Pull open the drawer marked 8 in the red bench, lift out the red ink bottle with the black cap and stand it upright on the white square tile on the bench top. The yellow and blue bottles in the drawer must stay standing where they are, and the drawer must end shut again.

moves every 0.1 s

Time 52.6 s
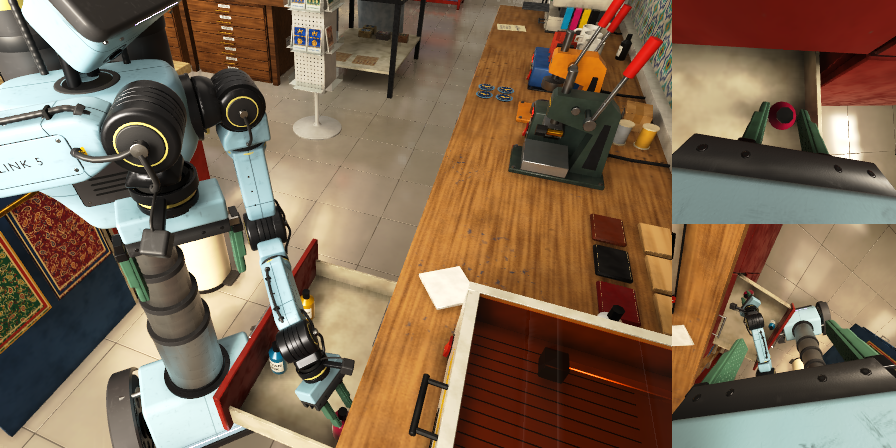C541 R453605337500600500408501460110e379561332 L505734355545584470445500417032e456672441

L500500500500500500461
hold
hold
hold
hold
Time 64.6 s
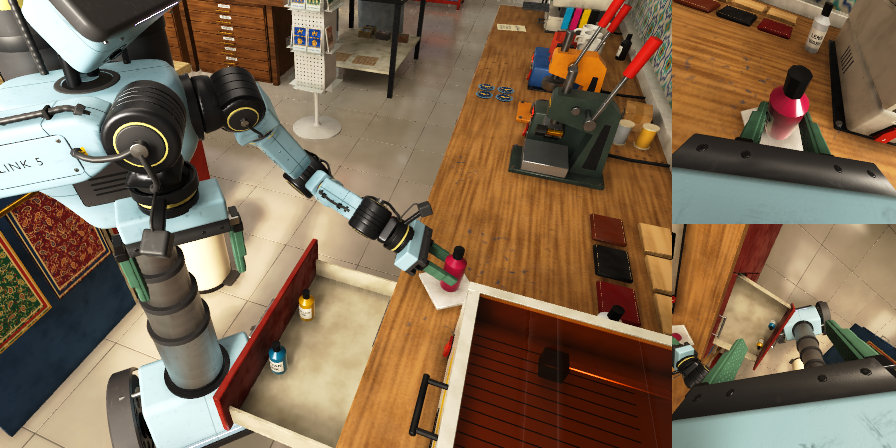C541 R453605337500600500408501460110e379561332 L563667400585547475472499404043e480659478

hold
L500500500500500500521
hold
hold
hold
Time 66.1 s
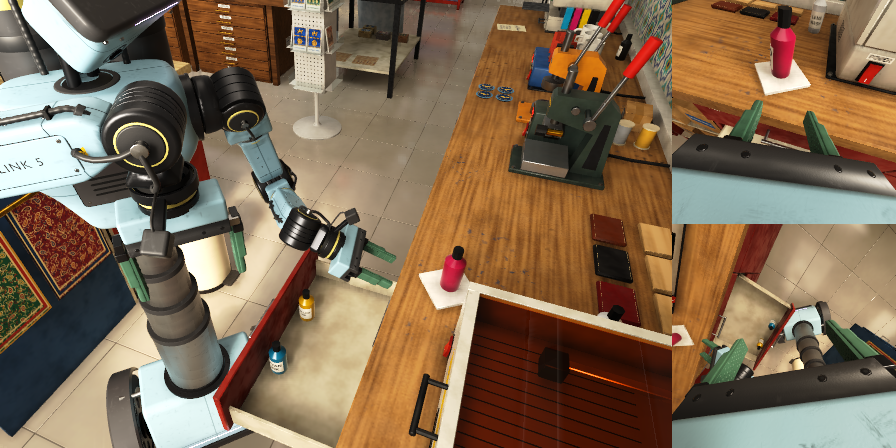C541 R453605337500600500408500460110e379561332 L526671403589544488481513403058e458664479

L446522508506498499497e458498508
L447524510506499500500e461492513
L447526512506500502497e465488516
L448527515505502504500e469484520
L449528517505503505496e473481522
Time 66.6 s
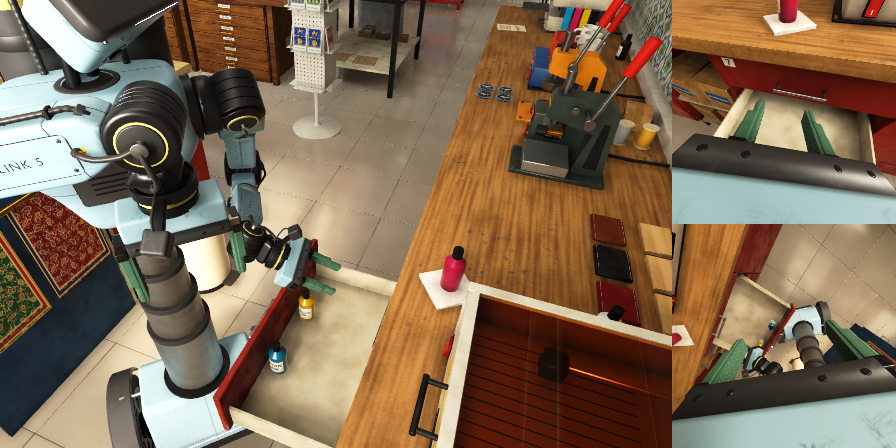C541 R453605337500600500408500460110e379561332 L497684410588548492480522405048e437659486

L450530518504504506500e479479523
L451531519503506508497
L453532520503507509500
L453534521503508511496
L454537521502509513500
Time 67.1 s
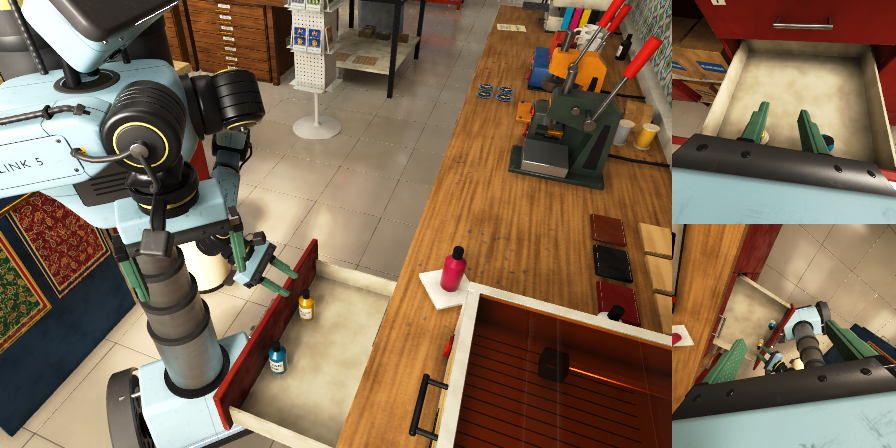C541 R453605337500600500408501460110e379561332 L470702420577562485464523410041e429647499

L455539521501510514496
L458542520501510516500e513487516
L460545519501511518497e518492512
L463548517501511519500e521497508
L467550516501511520500e524503503
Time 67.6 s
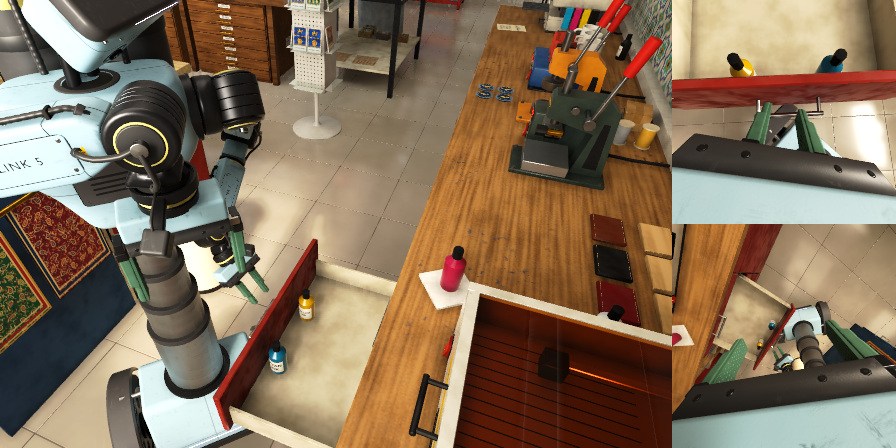C541 R453605337500600500408501460110e379561332 L448727431549583473441509420034e435641507

L477549511500509517500e522509497
L490546505500506511500e516515490
L499538501500503506500e510516487
L503528499e505513488
L503516499
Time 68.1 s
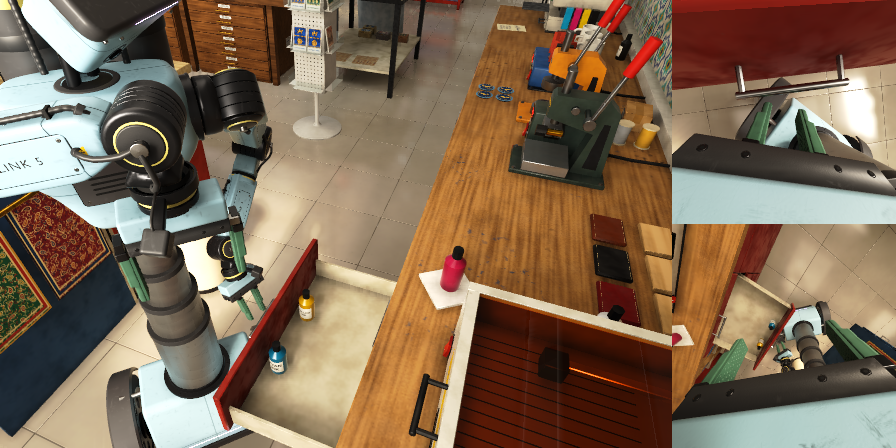C541 R453605337500600500408501460110e379561332 L445748433535589470434500425034e442647502

L501506499
hold
hold
L505501497
L511502495
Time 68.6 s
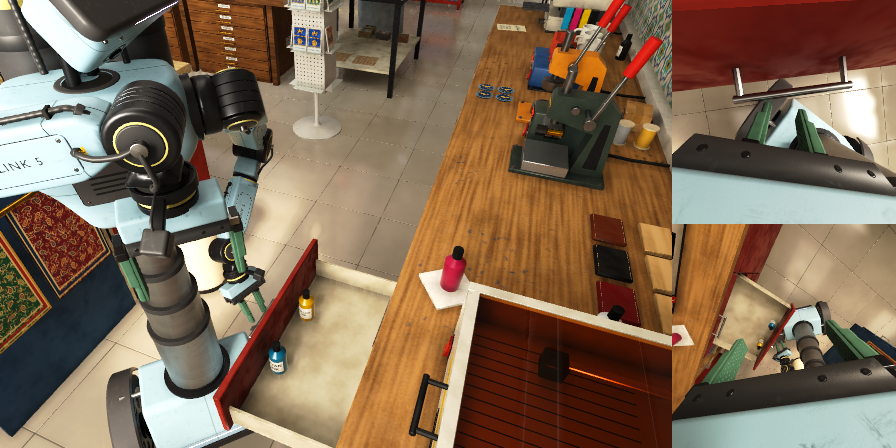C541 R453605337500600500408501460110e379561332 L446749432535589470434500425034e443649501

L518502493501500501500
L523501491
L533501487
L538501485
L542500484
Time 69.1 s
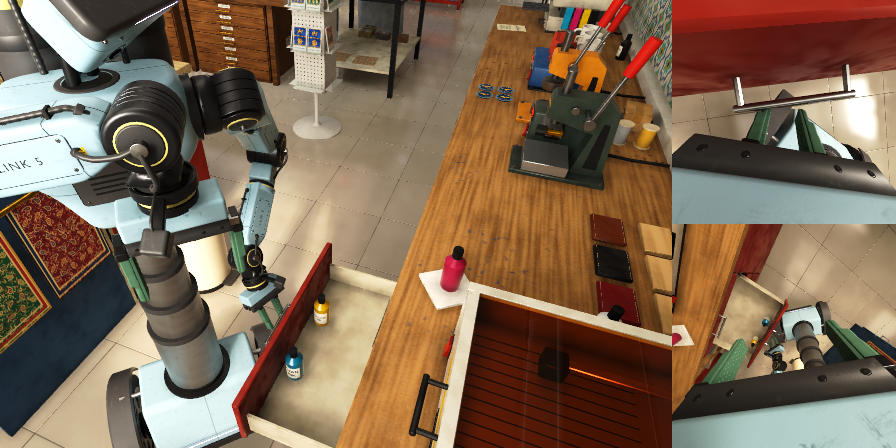C541 R453605337500600500408501460110e379561332 L461750426533590471434500425034e452651498

L544500483e533505490
L545500482e534505489
L545500482e532503488
L544499483e531502487
L544499483e530501486
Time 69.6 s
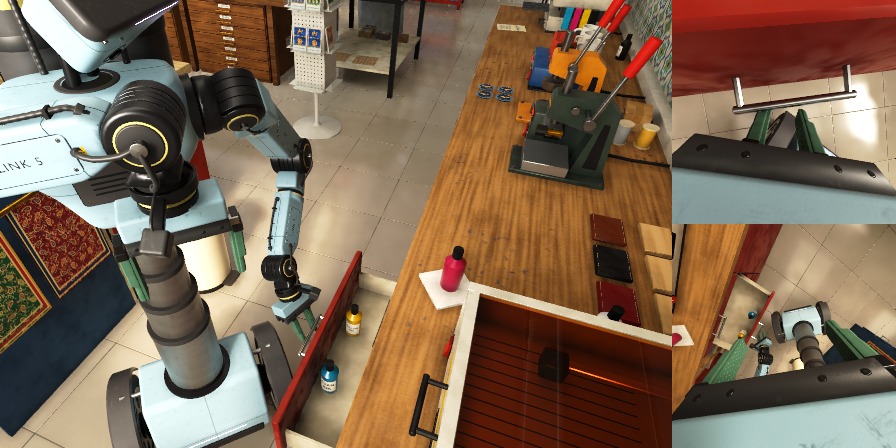C541 R453605337500600500408501460110e379561332 L484750417533590471434500425034e469654492

L544499483e529500485
L544499483e528499484
L544499483e527499484
L544499483e526498483
L543499483e525498482
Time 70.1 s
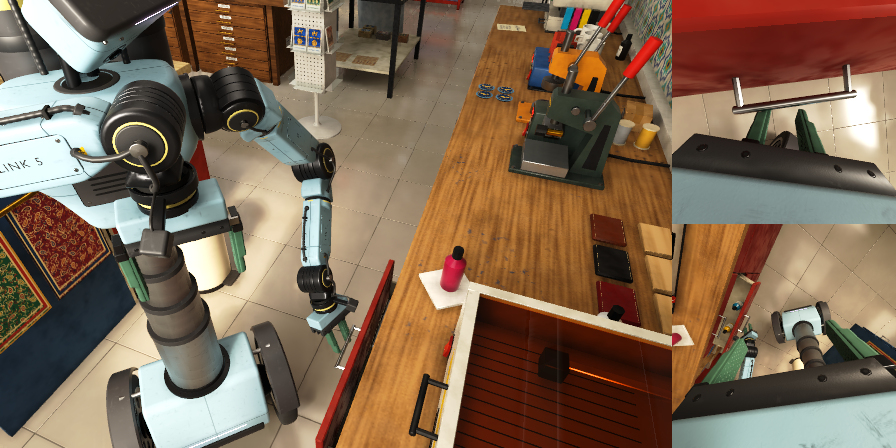C541 R453605337500600500408501460110e379561332 L507750408533590471434500425034e484653483

L541499484e522497482
L535499486e518497483
L529499489e514498486
L522499492e510499490
L515499494e507499493
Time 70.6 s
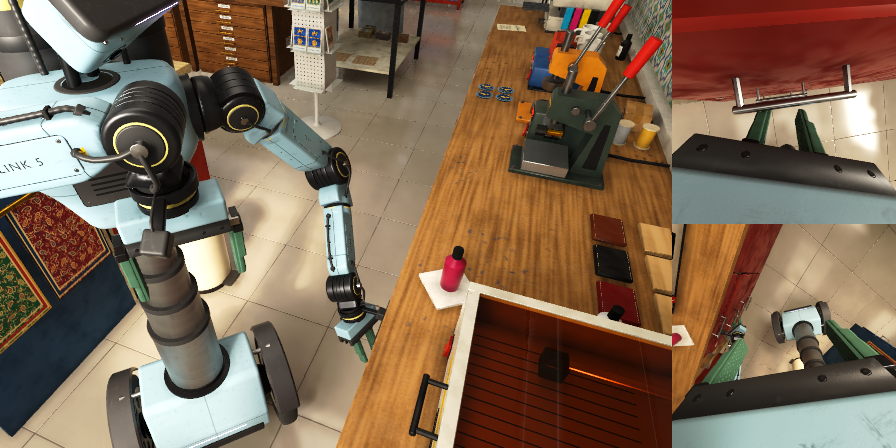C541 R453605337500600500408501460110e379561332 L523750402533590471434500425034e494652475

L508499497e503499496
Le501499499
hold
hold
hold
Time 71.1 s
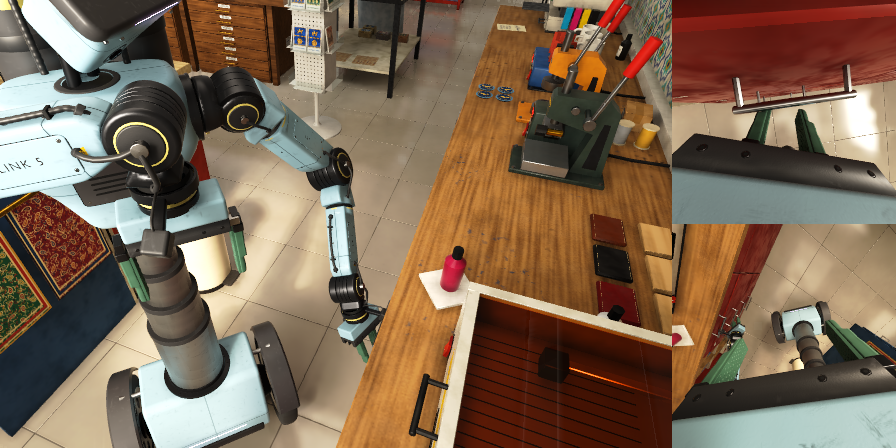C541 R453605337500600500408500460110e379561332 L524749401534590471434500425034e495652474

L501500499
L502500499
L502500499
L502500499
L502500499
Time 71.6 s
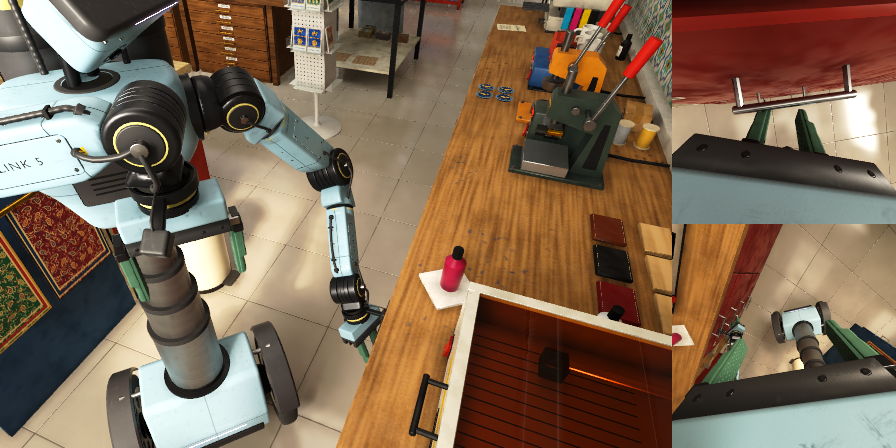C541 R453605337500600500408501460110e379561332 L525750401534589471434500425034e495652473

L502500499
L502500499
L502500499
hold
L501500499
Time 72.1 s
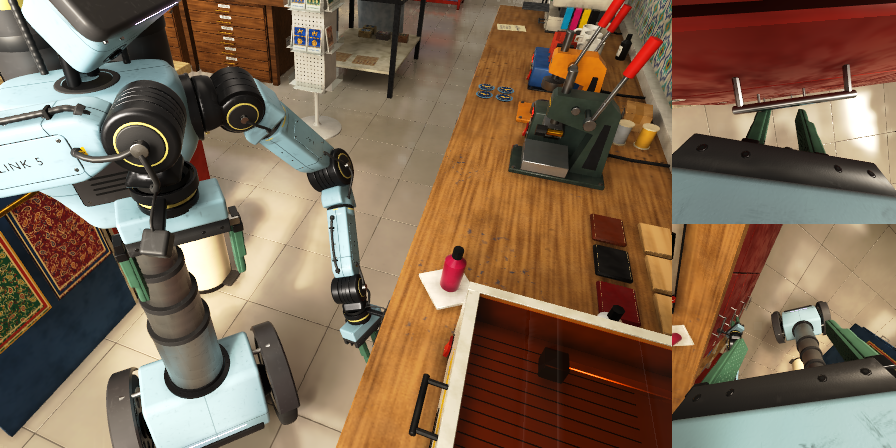C541 R453605337500600500408501460110e379561332 L526750401534589471434500425034e495652473

L502500499
hold
L503500499
L503500498
L500500500
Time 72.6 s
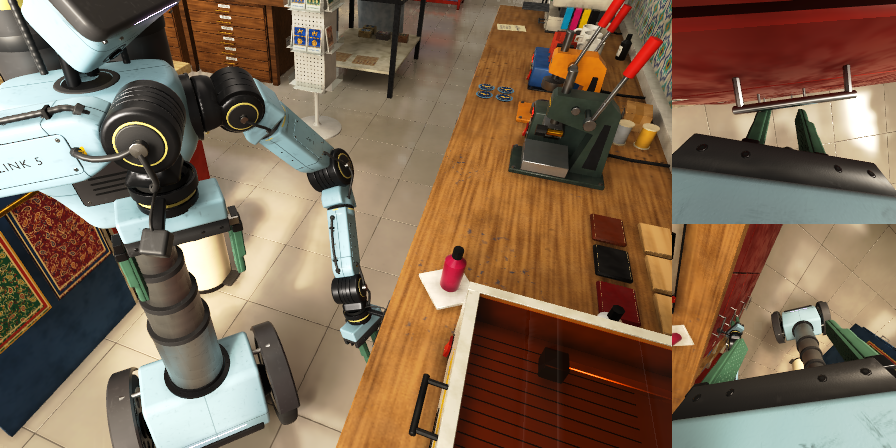C541 R453605337500600500408501460110e379561332 L526750401534590471434500425034e495652472

hold
hold
hold
hold
hold
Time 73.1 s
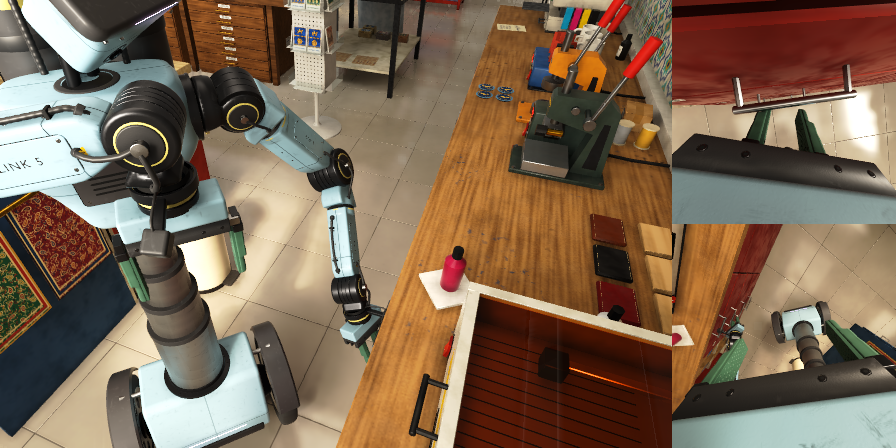C541 R453605337500600500408501460110e379561332 L526750401534589471434500425034e495652473

L493495503500500500511
L485489507500500500538
L475484513
L468479517500500500540
L465477518500500500534
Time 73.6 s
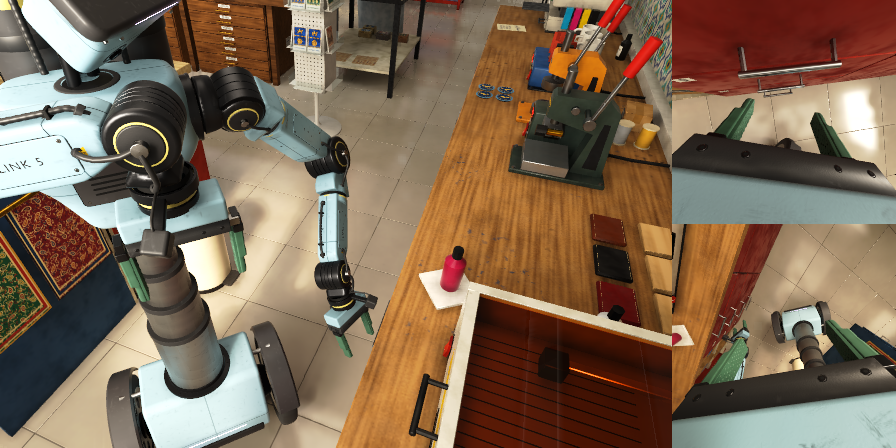C541 R453605337500600500408501460110e379561332 L514741407534589471434500425087e493648482

L466478517500500500530
L473483513
L481489509
L491495504
L497499501
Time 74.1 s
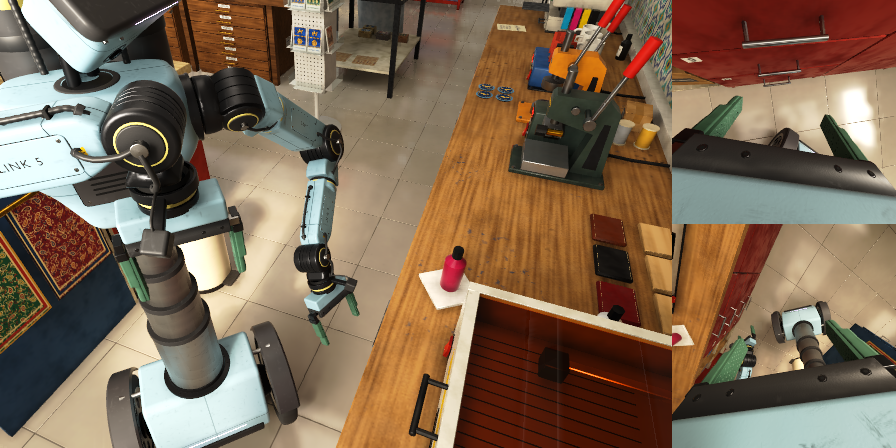C541 R453605337500600500408501460110e379561332 L504734412534589471434500425110e489644491

hold
hold
L500500500
hold
hold
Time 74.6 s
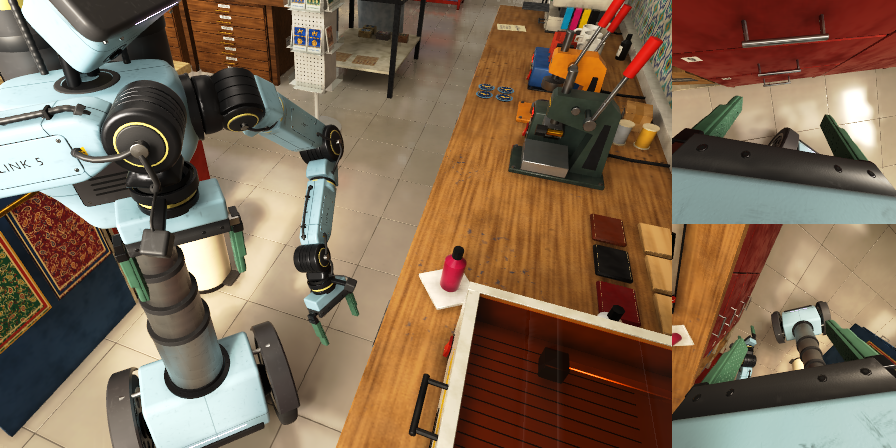C541 R453605337500600500408501460110e379561332 L504734412534589471434500425110e489644491

hold
hold
hold
hold
hold
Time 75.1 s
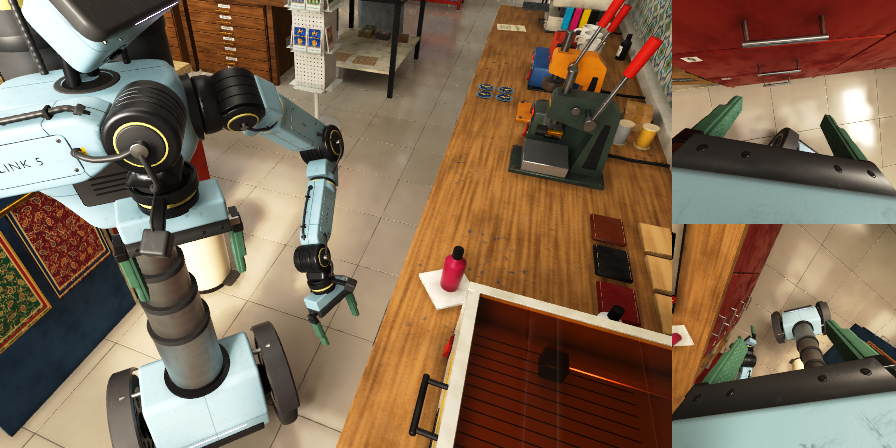C541 R453605337500600500408501460110e379561332 L504734412534589471434500425110e489644491

hold
hold
hold
hold
hold
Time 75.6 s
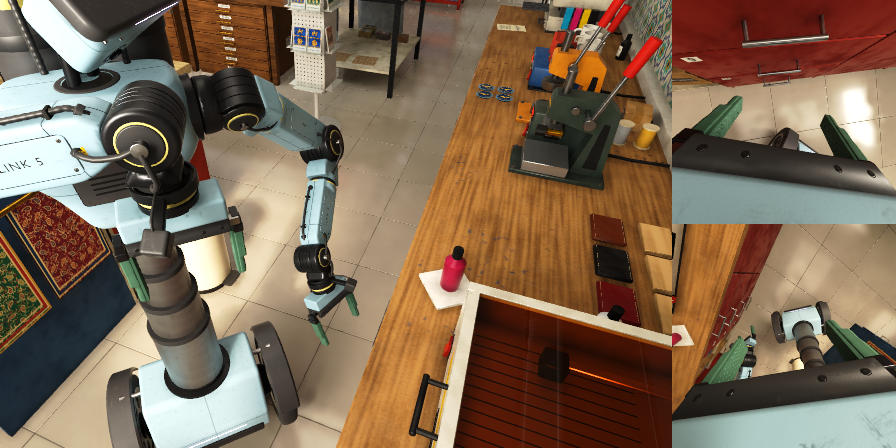C541 R453605337500600500408501460110e379561332 L504734412534589471434500425110e489644491

done
